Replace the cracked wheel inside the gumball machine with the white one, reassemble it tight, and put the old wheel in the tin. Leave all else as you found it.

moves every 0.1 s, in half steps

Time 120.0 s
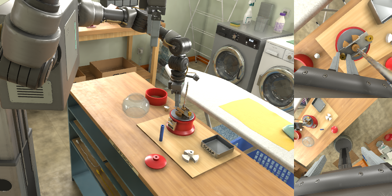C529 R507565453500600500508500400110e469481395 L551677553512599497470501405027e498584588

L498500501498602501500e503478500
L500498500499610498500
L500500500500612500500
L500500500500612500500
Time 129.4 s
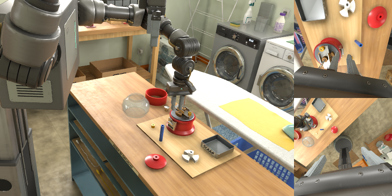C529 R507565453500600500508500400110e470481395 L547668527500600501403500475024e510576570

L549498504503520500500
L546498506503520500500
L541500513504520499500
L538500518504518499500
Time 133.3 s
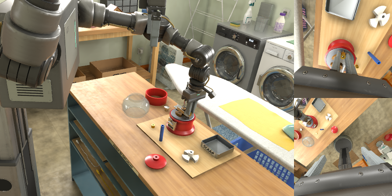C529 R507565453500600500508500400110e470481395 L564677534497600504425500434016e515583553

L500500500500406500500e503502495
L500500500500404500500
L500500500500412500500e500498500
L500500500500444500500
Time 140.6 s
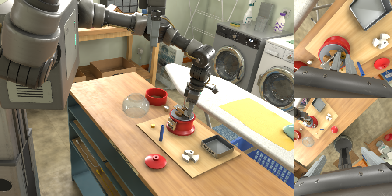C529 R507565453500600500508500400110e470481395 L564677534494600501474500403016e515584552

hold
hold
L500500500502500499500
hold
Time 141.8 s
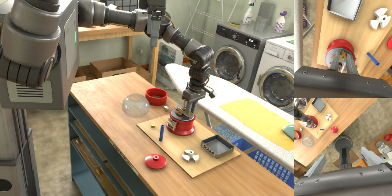C529 R507565453500600500508500400110e470481395 L564677534497600505416500445021e516579552

L500500500500610500500
L500500500500610500500
L500500500500596500491e498488510
L500500500500520500500
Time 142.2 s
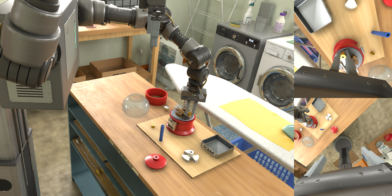C529 R507565453500600500508500400110e470481395 L564677534500600506401500512017e516575553

L500500500500438500500
L500500500500396500500
L500500500500390500500
L500500500500390500500
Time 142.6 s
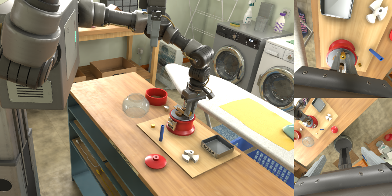C529 R507565453500600500508500400110e470481395 L564677534496600505418500442017e516581552

L500500500500390500500
L500500500500390500500e499508498
L500500500500404500510
L500500500500482500504e500490500
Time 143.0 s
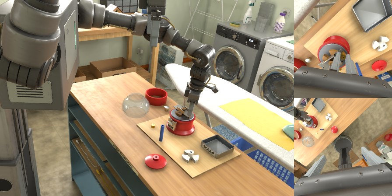C529 R507565453500600500508500400110e469481395 L564677534494600501475500403022e515584552

L500500500499562498500
L500498500499602498500
L500500500500610500500
L499500498502610499500
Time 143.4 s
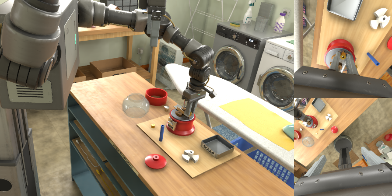C529 R507565453500600500508500400110e470481395 L564677534497600504416500445021e516579552

L500500500502610499500
L500498503500610500500
L500498500500596500491e500492510
L500500500500520500500
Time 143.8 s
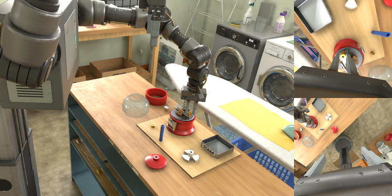C529 R507565453500600500508500400110e470481395 L564677534501600506401500512020e516575553

L500502500500438500500
L500502500500396500500
L500502500500386500500
L500502500500388500500
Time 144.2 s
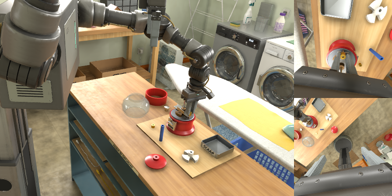C529 R507565453500600500508500400110e470481395 L564677534497600505418500443017e515581552

L500502500500388500500
L500502500500386500500e497510497
L500502500500402500510e500496500
L500502500500480500505
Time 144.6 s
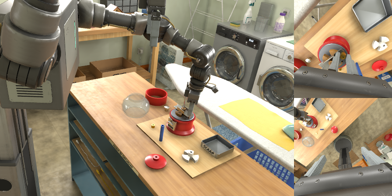C529 R507565453500600500508500400110e470481395 L564677534495600502474500403027e515583552

L500502500500562500500
L500498500500602500500
L500498500500610500500e502470499
L500498500500608500500
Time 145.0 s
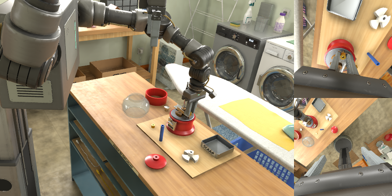C529 R507565453500600500508500400110e470481395 L564677534497600505416500445022e516579551

L500500500500610500500
L498500501500610500500
L500498500500594500490e496494514
L500500500500520500500
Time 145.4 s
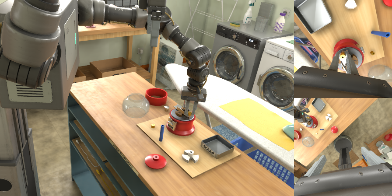C529 R507565453500600500508500400110e470481395 L564677534500600506401500512021e516575553

L500500500500436500500
L500500500500396500500
L500500500500388500500
L500500500500390500500
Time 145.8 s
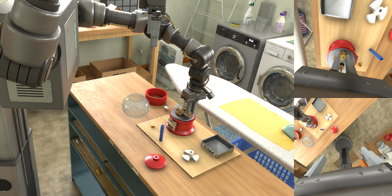C529 R507565453500600500508500400110e470481395 L564677534496600505419500442016e515581552

L500500500500390500500
L500500500499390498500e498508504
L500500500500404500510
L500500500500482500505e500492500
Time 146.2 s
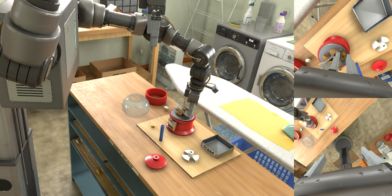C529 R507565453500600500508500400110e470481395 L564677534494600501475500403026e515584552

L500500500500562500500
L500500500500604500500
L499500498500610500500
L500498500500610500500
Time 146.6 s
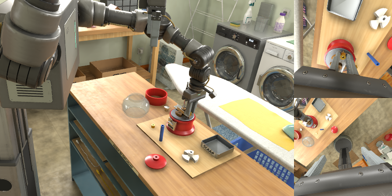C529 R507565452500600500508500400110e470481395 L564677534497600505417500445021e516580551

L498500501500610500500e501468504
L500500500500612500500e499476508
Re500500500 L500500500500596500491
L500498500500518500500e495506507
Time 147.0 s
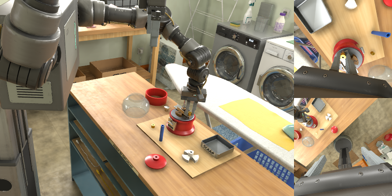C529 R507565453500600500508500400110e469482395 L564677534500600506401500512017e516575552

L500498500500438500500
L500498500500396500500
L500498500500390500500
L500498500500390500500
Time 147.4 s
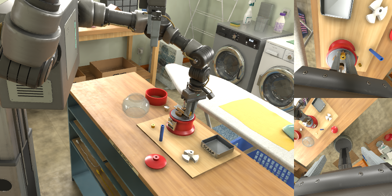C529 R507565453500600500508500400110e470481395 L564677534496600504418500442017e515581552

L500498500500390500500
L500498500500390500500e499508498
L500498500500396500500
L500498500500434500500e500498503
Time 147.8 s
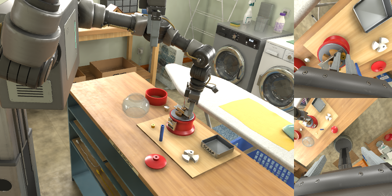C529 R507565453500600500508500400110e470481395 L564677534494600501481500402017e515584552

hold
hold
hold
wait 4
L500498500502546499510
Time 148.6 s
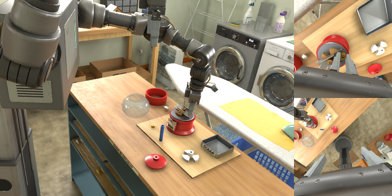C529 R507565453500600500508500400110e470481395 L564677534494600501485500401017e515583552

L500498500500590500505
L500498500500610500500
L500498500500610500500
L498498501500610500500e503468503
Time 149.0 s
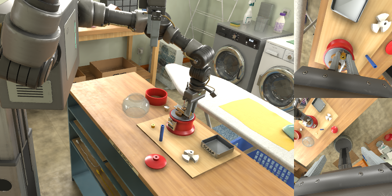C529 R507565453500600500508500400110e470481395 L564677534496600504422500437022e516579551

L498500501500608500500
L498500501500610500500e499480508
L499500498500594500490
L500500500500520500500e496510508
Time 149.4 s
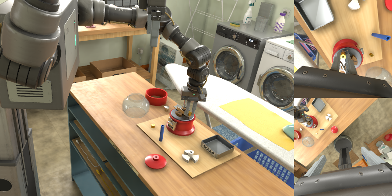C529 R507565453500600500508500400110e470481395 L564677534500600506400500509016e516574552

L499498498500438500500
L500498500500398500500
L500500500500388500500
L500500500499388498500
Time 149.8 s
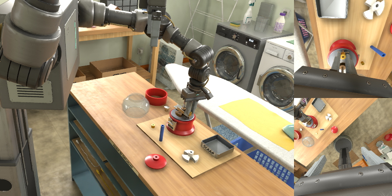C529 R507565453500600500508500400110e470481395 L564677534497600505413500451016e515580552

L500500500499388498500e497518500
L500500500500390500500e499508496
L500500500500406500510
L500500500500480500505
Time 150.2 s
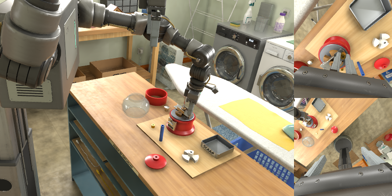C529 R507565453500600500508500400110e470481395 L564677534495600501473500404020e515584552

L500500500500562500500
L500498500500602500500e507474497
L500498497500612500500
L499498498500610500500
